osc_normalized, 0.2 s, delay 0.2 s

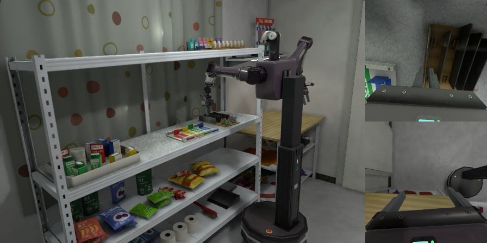R 71 -590 126, -28 -9 -95, -20 98 -4, 110. L 574 157 86, 1 0 -100, 3 -100 0, 13. Base. Camera -1055 1798 633, 74 -62 -26, -65 -76 -5

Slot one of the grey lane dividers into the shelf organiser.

[0.000, 0.000, 0.000, 0.000, 0.000, 0.000, -1.00, 0.003, -0.002, -0.104, -0.001, 0.001, 0.008, 0.77, 0.000, 0.000, 0.000]
